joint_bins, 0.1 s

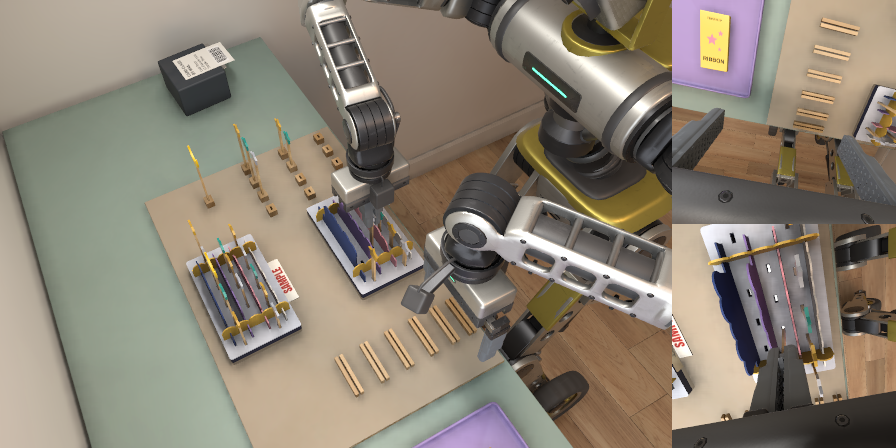R joints 110 23 -110 109 -76 73 -10, 382 -51 114, 0 0 -100, -100 0 0, 3. L joints 118 50 -102 109 -70 94 -124, 404 207 221, 0 0 -100, -2 -100 0, 110. Torso joints 378. Base. Camera 684 481 920, -24 -55 -80, -88 47 -6

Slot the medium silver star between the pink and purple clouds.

127 128 128 128 127 127 128 1 128 128 128 128 128 128 128 255 128 128 128 128
